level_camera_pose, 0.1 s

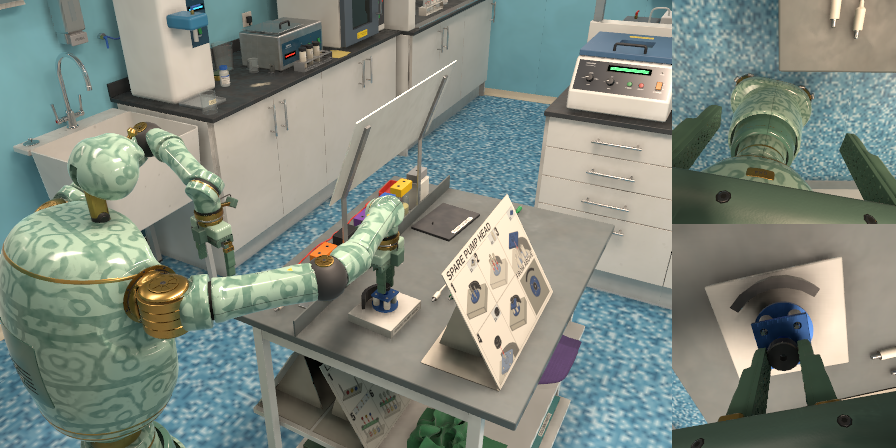R 87 933 1321, 1 100 0, 57 0 82, 27. L -336 860 1342, 0 100 0, 71 0 -71, 110. Base. Camera 1030, -2 49 87, 100 4 0
R522733580501600500557500582027 L416715585500600500571500429110 B500500500

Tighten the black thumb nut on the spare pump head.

R521733580500600500591500541022
